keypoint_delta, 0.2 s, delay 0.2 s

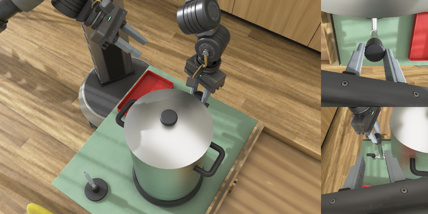R -68 672 581, 78 57 -25, -31 0 -95, 35. L 103 827 523, -8 99 -12, -69 3 73, 33. Camera 1108, -1 86 50, 100 2 0

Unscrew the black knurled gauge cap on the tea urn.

R500500499 L499500500516497459484504539
